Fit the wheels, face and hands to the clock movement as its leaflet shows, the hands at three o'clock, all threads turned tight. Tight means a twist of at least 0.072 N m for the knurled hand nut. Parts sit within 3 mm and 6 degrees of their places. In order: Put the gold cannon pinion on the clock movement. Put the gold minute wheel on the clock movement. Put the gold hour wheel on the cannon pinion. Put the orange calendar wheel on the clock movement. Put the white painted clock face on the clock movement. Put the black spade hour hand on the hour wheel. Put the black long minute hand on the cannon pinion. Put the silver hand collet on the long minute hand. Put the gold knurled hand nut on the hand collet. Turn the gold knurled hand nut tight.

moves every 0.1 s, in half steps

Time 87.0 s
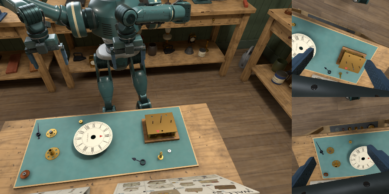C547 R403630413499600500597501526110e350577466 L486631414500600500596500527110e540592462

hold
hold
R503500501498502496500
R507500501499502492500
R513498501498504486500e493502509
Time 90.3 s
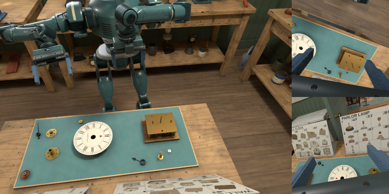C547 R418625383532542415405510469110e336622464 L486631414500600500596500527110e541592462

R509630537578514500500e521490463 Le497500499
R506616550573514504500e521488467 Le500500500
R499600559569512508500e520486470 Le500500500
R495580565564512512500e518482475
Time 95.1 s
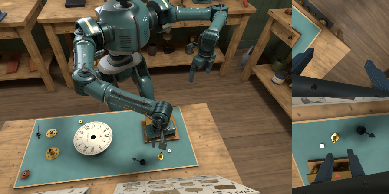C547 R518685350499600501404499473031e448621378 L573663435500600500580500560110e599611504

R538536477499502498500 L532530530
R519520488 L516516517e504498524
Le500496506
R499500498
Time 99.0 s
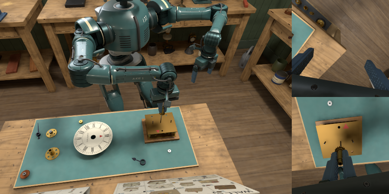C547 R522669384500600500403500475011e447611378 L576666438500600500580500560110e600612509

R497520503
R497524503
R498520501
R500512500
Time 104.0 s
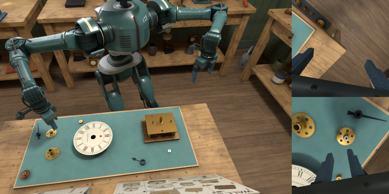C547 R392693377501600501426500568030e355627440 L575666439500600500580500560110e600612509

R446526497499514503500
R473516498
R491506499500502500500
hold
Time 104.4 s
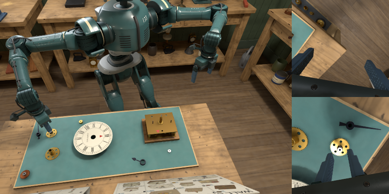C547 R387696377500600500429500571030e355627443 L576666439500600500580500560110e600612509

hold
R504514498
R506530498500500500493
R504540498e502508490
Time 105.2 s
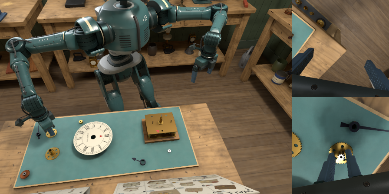C547 R388706377500600500429500571023e355627440 L576666438500600500580500560110e600612509

hold
hold
R500500500500500500477
hold
hold
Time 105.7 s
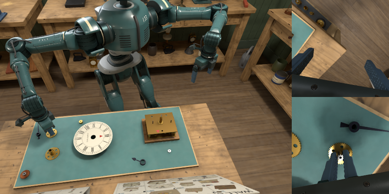C547 R388706377500600500429500571012e355627440 L576666439500600500580500560110e600612509

hold
hold
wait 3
R520482500
R543464504
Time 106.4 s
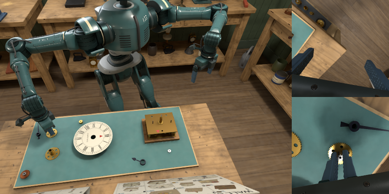C547 R389705377500600500429500571012e355627440 L575666438500600500580500560110e600612509

R571458505
R591462505e510500457
R604468506e516504441
R606472505e521500432
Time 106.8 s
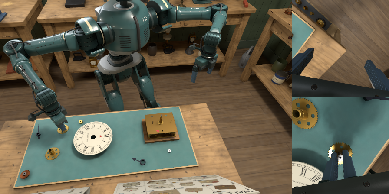C547 R407696378499600500429500571012e357627432 L576666438500600500580500560110e600613509

R609474506e529490420
R609478506e538488415
R611478505
R608478504
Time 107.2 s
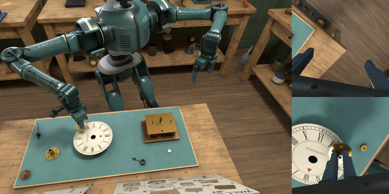C547 R430691379500600500429500571012e365624414 L576666438500600500580500560110e600612509

R609480506
R607482507
R610482508
R609484506
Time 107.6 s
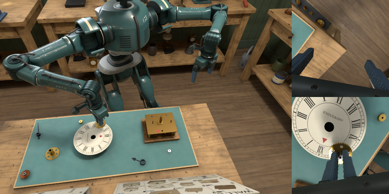C547 R453687381499600500429499571012e381620395 L575666438500600500580500560110e600612509

R611484505e599474432
R609484506
R609484506
R609486506
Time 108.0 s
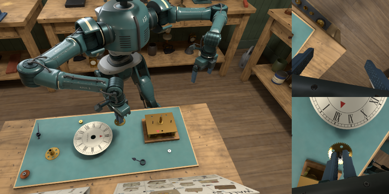C547 R476684382499600500429499571012e403615382 L576666438500600500580500560110e600613509

R607488507
R609490506e611484479
R605492508
R603494507
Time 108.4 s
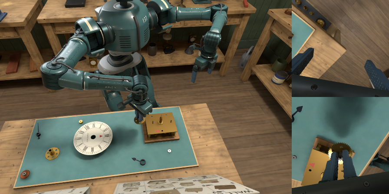C547 R496682383499600501429499571012e426612377 L575666438500600500580500560110e600613509

R580502505
R555508503
R529508501
hold
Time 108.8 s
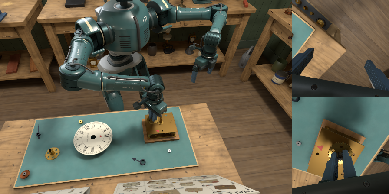C547 R512683384500600501429499571012e439614377 L576666438500600500580500560110e600613509

hold
hold
hold
R499504498
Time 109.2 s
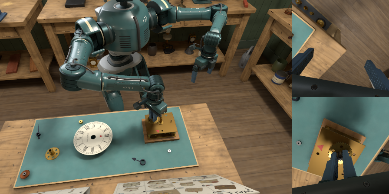C547 R512683384500600501429500571012e439614377 L576666438500600500580500560110e600613509

R498508496
R499512498
R500516500
R500522500
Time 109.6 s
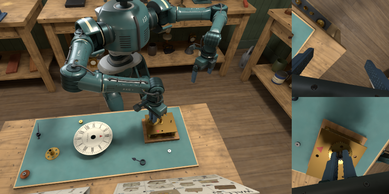C547 R512686383500600501429500571012e439615377 L576666438500600500580500560110e600613509

R500528500
R500522500
R500514500
hold
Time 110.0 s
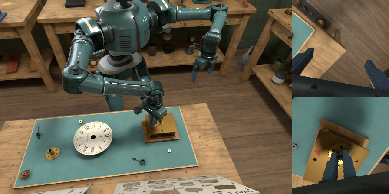C547 R512690383500600500429500571012e440617377 L576666439500600500580500560110e600613509

hold
hold
R500502500500500500511
hold
hold
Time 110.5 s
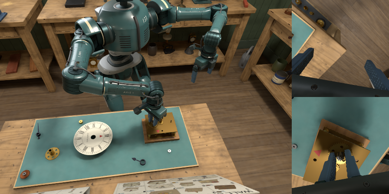C547 R512690383500600500429500571023e440617377 L576666438500600500580500560110e600613509

hold
R500500500
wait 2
R497472499
R490444496e483466501
R457436486
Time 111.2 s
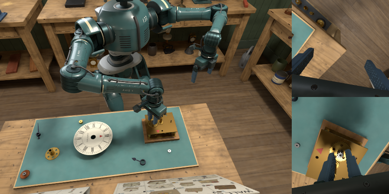C547 R511685383500600500429500571023e438614377 L576666438500600500580500560110e600613509

R423450478500500500514
R403470471
R395484468
R395496468
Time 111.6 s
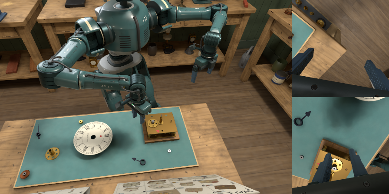C547 R493677378501600500429500571037e418612378 L575666438500600500580500560110e600612509

R394502469e398506526
R394504469e403506532
R393506467
R395510468
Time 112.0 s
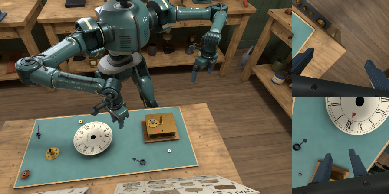C547 R470678371501600500429500571037e397614385 L576666438500600500580500560110e600612509

R395512468
R395514468
R394514469
R396516470
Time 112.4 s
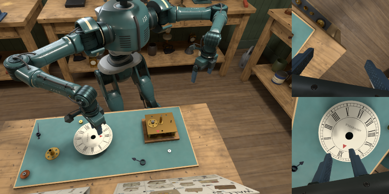C547 R448681364500600500429500571037e380619396 L575666439500600500580500560110e600612509

R396518470
R395520468
R395520468
R398522469
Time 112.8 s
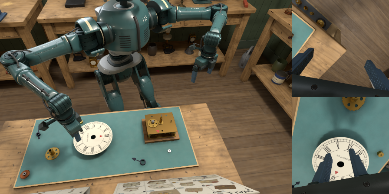C547 R426685358500600500429500571037e369622407 L575666439500600500580500560110e600612509

R398524469e474514541
R401526470e480516535
R408526472
R428526478
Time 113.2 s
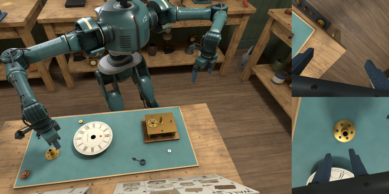C547 R405690352500600500429501571037e365625414 L575666438500600500580500560110e600612509

R449526487
R475516493
hold
hold
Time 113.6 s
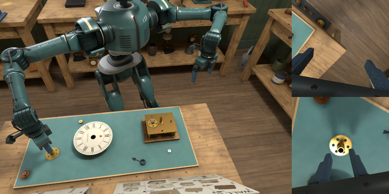C547 R398694350500600500429500571037e364625415 L575666438500600500580500560110e600612509

hold
R500500500
R500502500
R500518500
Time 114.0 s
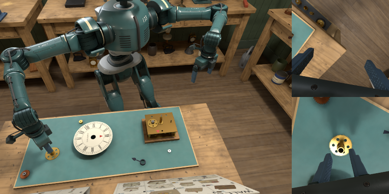C547 R398694350500600500429500571037e364625415 L576666439500600500580500560110e600612509

R500534500501500502494
R498546501
R498548501
R500538500
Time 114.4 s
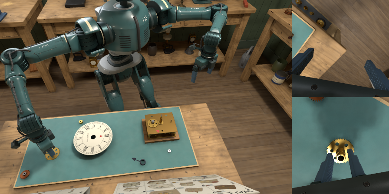C547 R398704350499600500429499571031e365624413 L575666438500600500580500560110e600612509

R500524500
hold
hold
hold
R500500500500500500469
